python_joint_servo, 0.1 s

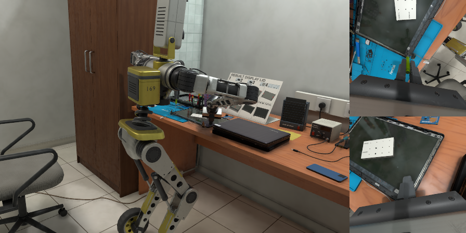R joints 79 25 -110 112 -144 45 59, 407 46 772, 37 51 -78, 79 -61 -2, 0. L joints 115 80 -117 131 -89 87 167, 313 310 879, -1 2 -100, -89 -46 0, 10. Torso joints 337. Base. Camera -671 -1324 1320, 49 82 -29, 86 -50 4
right.servo_j([1.379, 0.436, -1.921, 1.960, -2.505, 0.780, 1.038])
right.gripper.move(0.000)
left.servo_j([2.006, 1.397, -2.049, 2.291, -1.555, 1.513, 2.919])
left.gripper.move(0.010)
torso.move(0.337)
base.move(0.000, 0.000, 0.000)

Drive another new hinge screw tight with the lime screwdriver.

right.servo_j([1.377, 0.433, -1.923, 1.955, -2.503, 0.779, 1.037])
left.servo_j([2.006, 1.397, -2.049, 2.287, -1.552, 1.512, 2.916])
left.gripper.move(0.000)
